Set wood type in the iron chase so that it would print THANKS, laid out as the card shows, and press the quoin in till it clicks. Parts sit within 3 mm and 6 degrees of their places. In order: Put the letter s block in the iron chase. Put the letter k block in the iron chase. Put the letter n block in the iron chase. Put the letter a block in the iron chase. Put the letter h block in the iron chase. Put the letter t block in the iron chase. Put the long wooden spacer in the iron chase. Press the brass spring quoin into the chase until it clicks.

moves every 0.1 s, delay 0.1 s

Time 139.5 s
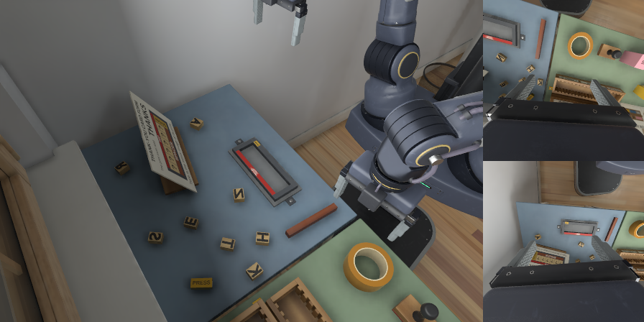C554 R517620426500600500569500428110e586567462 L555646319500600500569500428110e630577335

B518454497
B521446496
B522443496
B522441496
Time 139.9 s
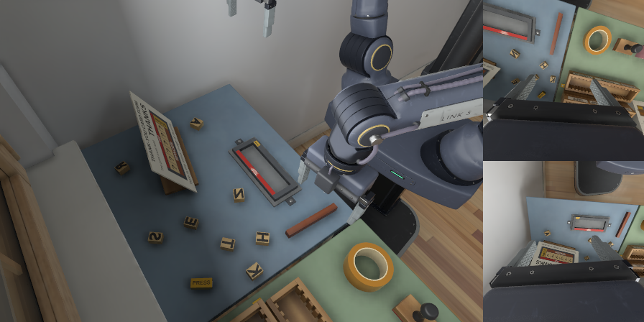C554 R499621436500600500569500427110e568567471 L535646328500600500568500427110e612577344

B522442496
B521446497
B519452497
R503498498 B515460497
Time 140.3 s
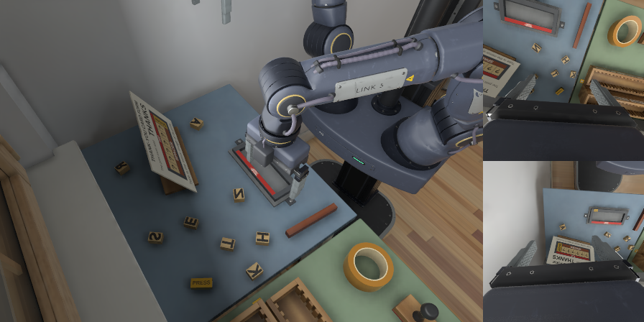C554 R475621449501600500568500427110e546567483 L510646341500600500568500426110e587577355

B511471498
B506484499
hold
hold
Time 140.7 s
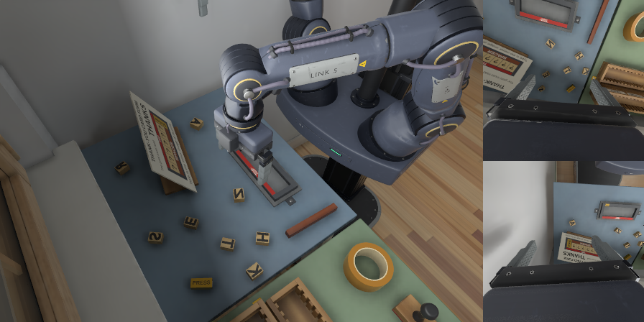C554 R462621456500600500567500426110e533567490 L497646348500600500567500426110e575577361

hold
hold
hold
L501499500
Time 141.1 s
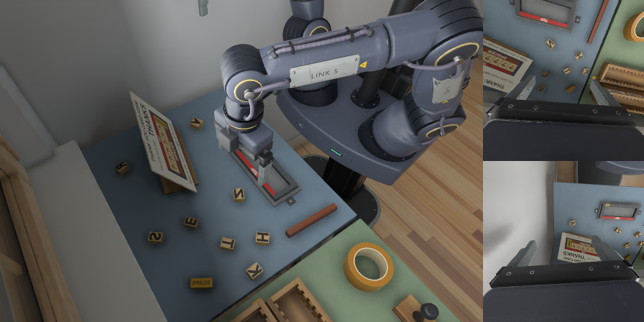C554 R463621456500600500567500426110e533567490 L498646348500600500567500426110e574577362

hold
hold
hold
R502503493500504500460 L506499494500495500460
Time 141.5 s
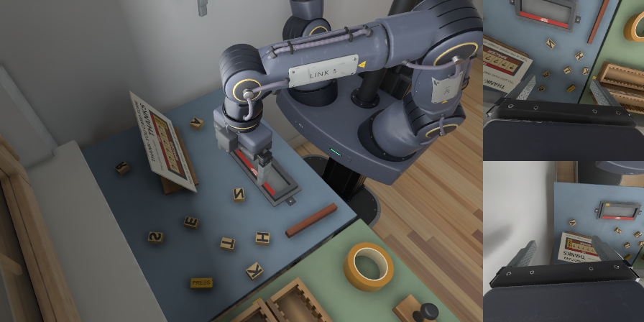C554 R463621456500600500567500426110e533567490 L498646348500600500567500426110e574577362

R503507485501508499460 L511499487500490500460
R504513473501513499460 L518500477500483500460
R504517464501518499460 L523500470500477500500
R505521456501523498460 L528499463500471500460
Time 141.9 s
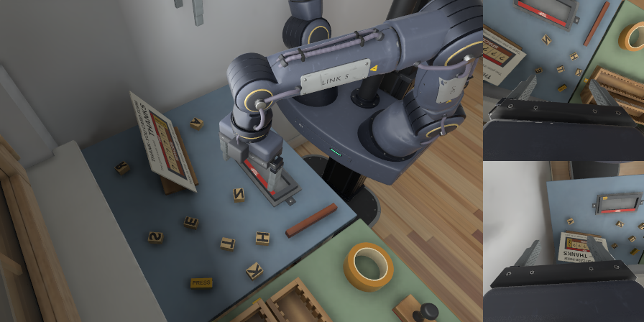C554 R463625448502600501556500417085e530567488 L503646341500600500580500440099e577576360

R505524452501525497471 L530499459500469500460
R505525450501526497500 L529499461500470500471
R505524450500526497500 L526499467500474500500
R505524450500526497500 L520499475500481500500
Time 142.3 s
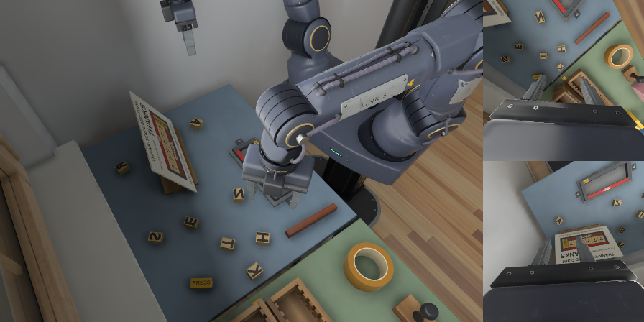C554 R465635427506600502522501403048e519568481 L514646324500600500598500479063e583574357

R504524451500526498500 L513499484500488500500
R504525451499526498500 L507500493499494500500
R505525451499526497500 L503500498
R505524452498526497500 L501499500500500500500
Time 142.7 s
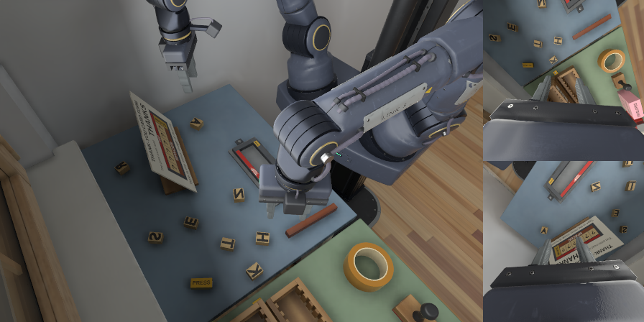C554 R466646406511599499485501401048e507571469 L519646318500600500600500495048e586574356

R504525451498526498500
R504525450498526498500 L501499501
R504525450498527498500
R502525451498527498500
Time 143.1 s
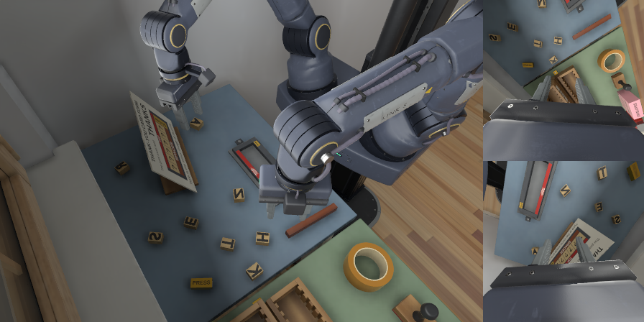C554 R468657384513599493449501414048e500576455 L519646318500600500600500495048e586574356

R499524452497527498500
R493525453497527498500
R486526455497527498500
R479526458496527499500
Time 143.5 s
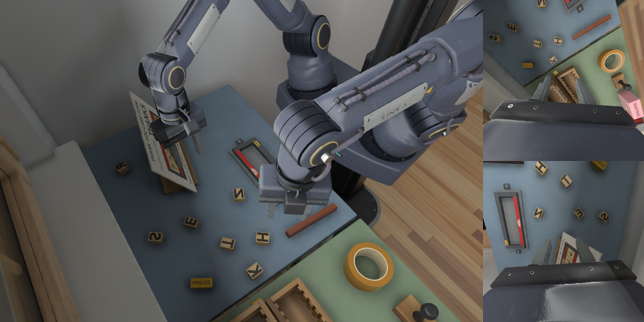C554 R466668364512598485419501441048e495583439 L519646318500600500600500495048e586574356

R473525461496527500500
R468524464496527500500
R465525466496526500500
R466530470497524500500
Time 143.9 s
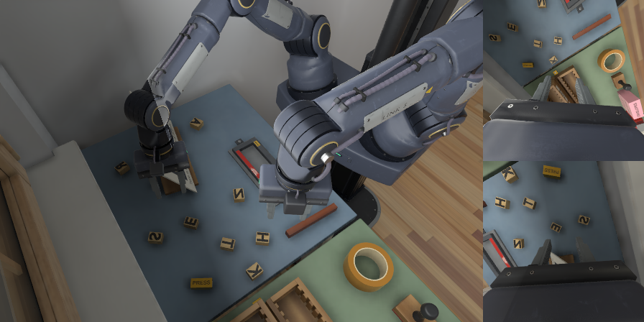C554 R454680347506597477403501476048e492595424 L519646318500600500600500495048e586574356

R469536473497522501500
R477541480497516501500
R485541489498510501500
R492534496499505501500
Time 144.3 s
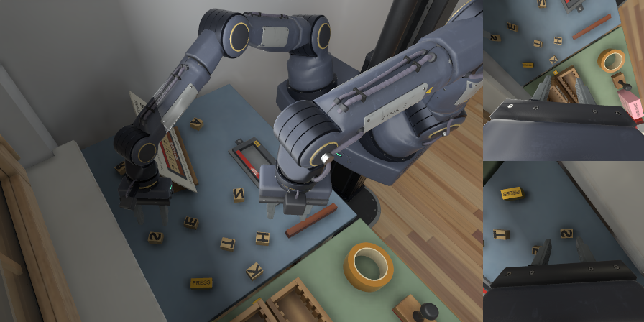C554 R443696336500596473400501504048e488611412 L519646318500600500600500495048e586574356

R496523499
R498511501
R500503501
hold
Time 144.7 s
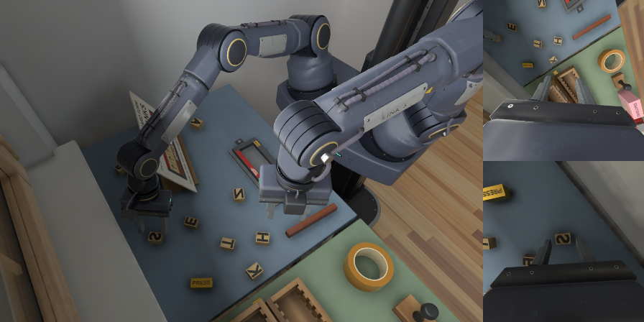C554 R441705335498596473400500507048e487619410 L519646318500600500600500495048e586574356

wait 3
R500498502
L501499502
R501498502
hold
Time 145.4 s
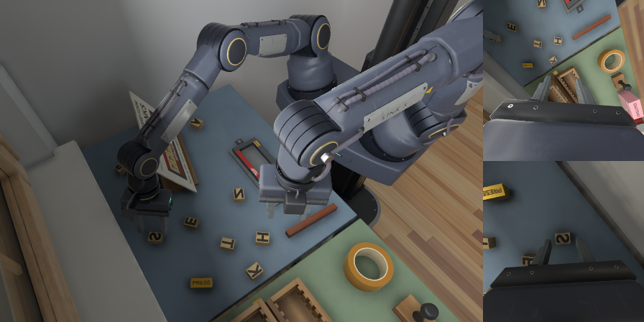C554 R441705336498596473400500507048e487618410 L519646318500600500600500495048e586574356

hold
hold
R501507499
R502515497499499499500
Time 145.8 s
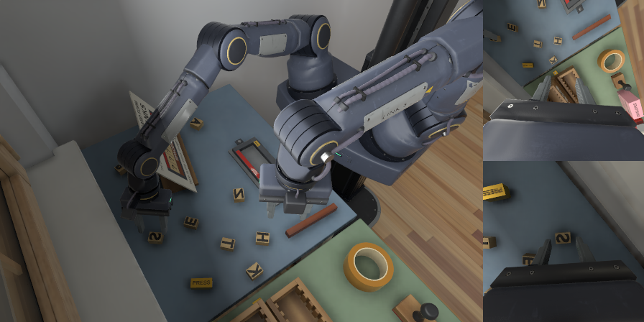C554 R441705336498596473400500507048e487618410 L519646318500600500600500495048e586574356

R501517497e494518497
R501513497500500500460e496515498
R501507498500500500460e499510498
R501502500500500500460
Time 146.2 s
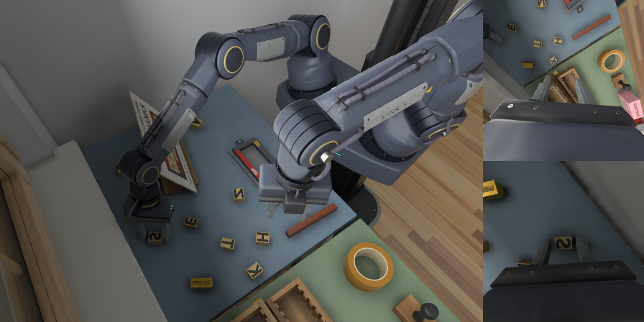C554 R442711334499596472400501506048e485623409 L519646318500600500600500495048e586574356

hold
R501499501500500500460
hold
R501498501
R500490501
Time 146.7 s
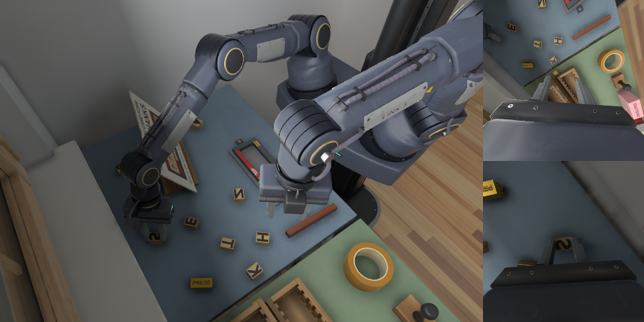C554 R442711334499596472400501506033e485624409 L519646318500600500600500495048e586574356

R501480501
R502467502500498501500
R504459504500495500500
R508452508500487500500
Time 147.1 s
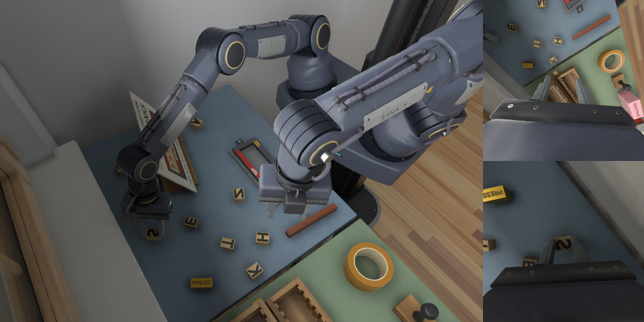C554 R442704334499596472400500505033e486619410 L519646318500600500600500495048e586574356

R512454512500478500500
R517463517500468500500
R521476521501461500500
R523489523501458499500
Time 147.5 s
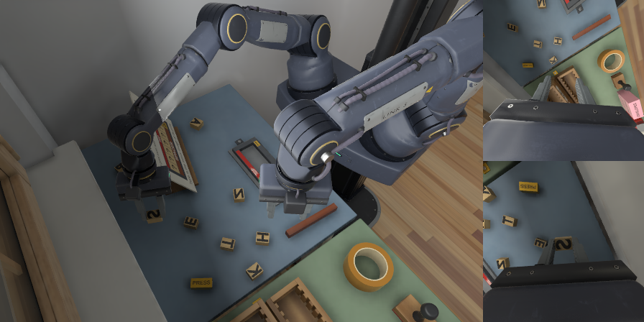C554 R446685339507596473403500474033e487608416 L519646319500600500600500495048e586574356

R525495524500456499500
R524499524500456500500
R524499523500456500500e494500509
R524500523501456500500
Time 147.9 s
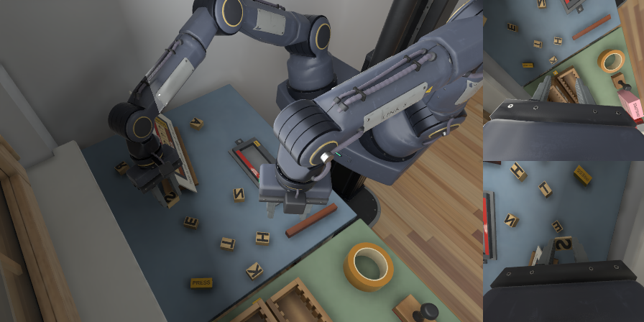C554 R456683348521596483438500422033e485604422 L519646319500600500600500495048e586574356

R523500524501457500500
R524499524500456500500
R525499524500455500500
R525499523500456500500 L500504500500498500500
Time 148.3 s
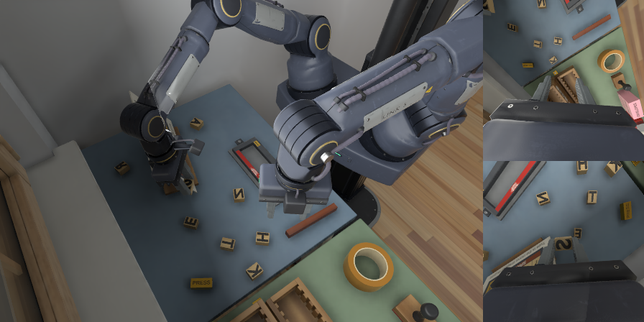C554 R466683358527596499498500400033e484602425 L519646318500600500600500495048e586574356

R524500523501456500500 L499510499500496500500
R524499524501456500500 L497517499500494500500
R524499524500456500500e503491508 L496523499500492500500
R524499524500456500500 L495530498499489500500
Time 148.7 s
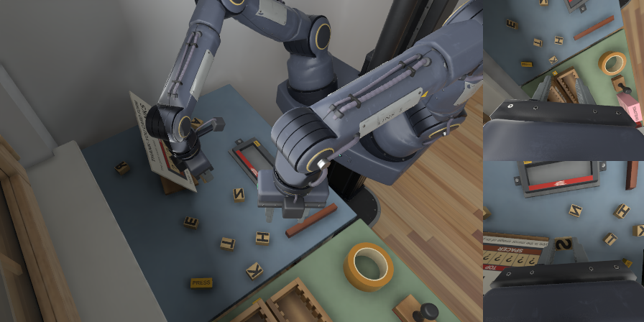C554 R476683368522596517559501419033e486598428 L518650318500600500600500500048e585575356

R523500523501456500500 L494535498499487500500
R525499522501456500500 L492539498500486501500
R528499520500457499500 L492542497500486501500
R533499515500460499500 L493541497500486500500
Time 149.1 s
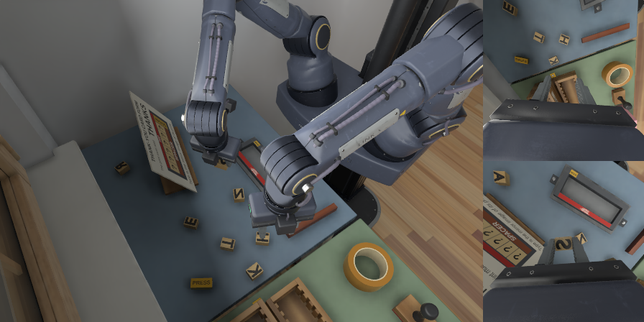C554 R486683377507596527596501473033e489592432 L515665317500600500598500518048e578578354

R539499510500462500500 L493541497500486500500
R546499501500466500500 L492541496500485501500
R551501493500471500500e512499482 L492540497499485501500
R551509488500478500500e511507472 L493538497499486500500
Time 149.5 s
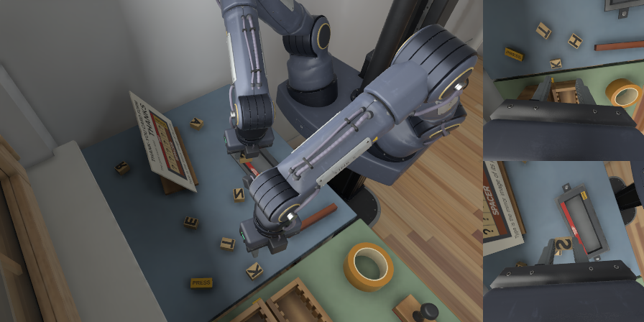C554 R503683381492596526596500529033e494587433 L511683315500600501592500539048e569586352

R549519487500482500500 L493537497500487500500
R537531489500487500500 L494533497500489500500
R523538493500492499500 L495526498500491501500
R511534498500497499500 L496518500500494501500
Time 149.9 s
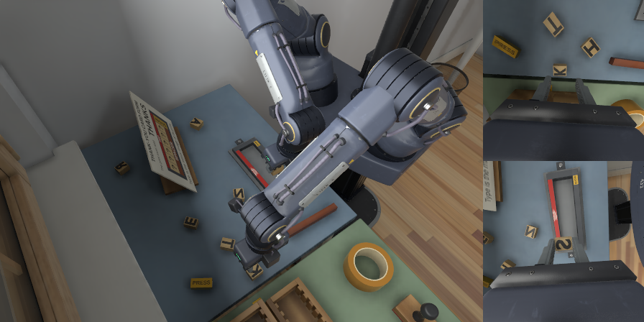C554 R522690376484596523584501554033e499591420 L508699314501600500583499556048e560594349

R504523500 L498511500499496500500
R501511501 L499505500
R501503501 L500501501500499500500
hold
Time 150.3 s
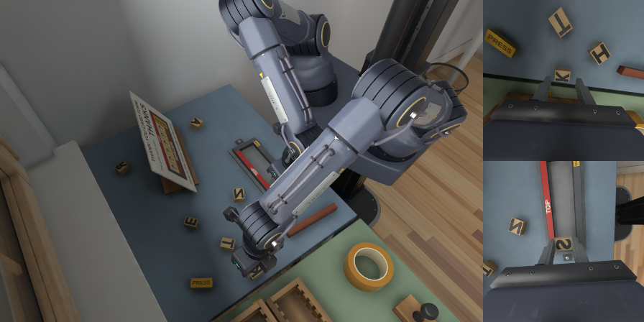C554 R525701375485596523583500557033e500597413 L507705313500600500579500561048e557597349

hold
R499505501499499500500 L499503500500501500500
R498511501 L499507500
R499515500 L499511500500501500500
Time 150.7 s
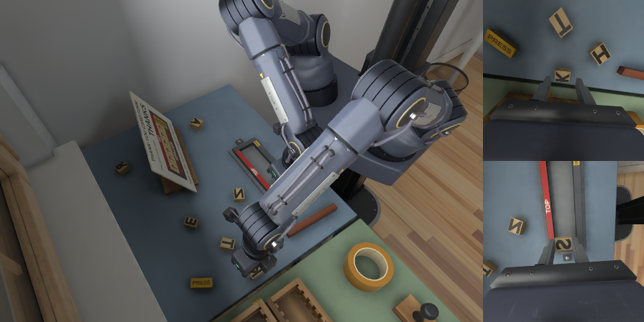C554 R525702375485596522582500557033e500597413 L507705313500600500579500561048e557598349

R500515498 L500512500
R500511498 L500511501
R500507498 L500508501
hold
